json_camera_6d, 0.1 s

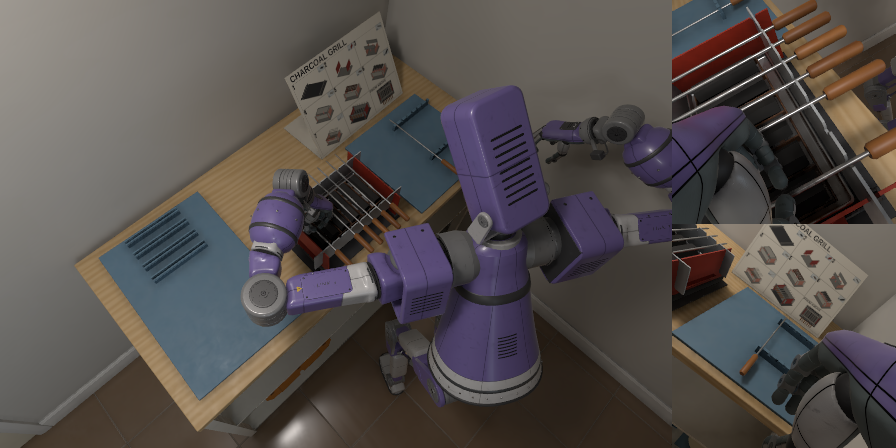R 561 -187 1196, -1 46 89, -75 -59 30, 28, tips 15 25 124, 23 69 125, 6 68 125, -10 40 66. L -55 17 1226, -16 75 65, -70 38 -61, 3, tips 18 -33 107, 19 -56 109, 6 -45 63, -10 -42 57. Base. Camera 1222, 1 -46 -89
{"right": {"position": [0.561, -0.187, 1.196], "rotation": [-0.657, 0.666, -0.355, -0.754, -0.587, 0.295], "gripper": 0.028, "thumb": [0.015, 0.025, 0.124], "index": [0.023, 0.069, 0.125], "middle": [0.006, 0.068, 0.125], "ring": [-0.010, 0.040, 0.066]}, "left": {"position": [-0.055, 0.017, 1.226], "rotation": [0.698, 0.549, -0.461, -0.699, 0.377, -0.608], "gripper": 0.003, "thumb": [0.018, -0.033, 0.107], "index": [0.019, -0.056, 0.109], "middle": [0.006, -0.045, 0.063], "ring": [-0.010, -0.042, 0.057]}, "base": [0.000, 0.000, 0.000]}

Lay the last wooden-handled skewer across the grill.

{"right": {"position": [0.561, -0.187, 1.196], "rotation": [-0.657, 0.666, -0.355, -0.754, -0.587, 0.295], "gripper": 0.028, "thumb": [0.015, 0.025, 0.124], "index": [0.023, 0.069, 0.125], "middle": [0.006, 0.068, 0.125], "ring": [-0.010, 0.040, 0.066]}, "left": {"position": [-0.041, -0.006, 1.214], "rotation": [0.691, 0.558, -0.460, -0.704, 0.377, -0.602], "gripper": 0.011, "thumb": [0.018, -0.029, 0.107], "index": [0.018, -0.064, 0.108], "middle": [0.006, -0.045, 0.069], "ring": [-0.010, -0.040, 0.064]}, "base": [0.000, 0.000, 0.000]}
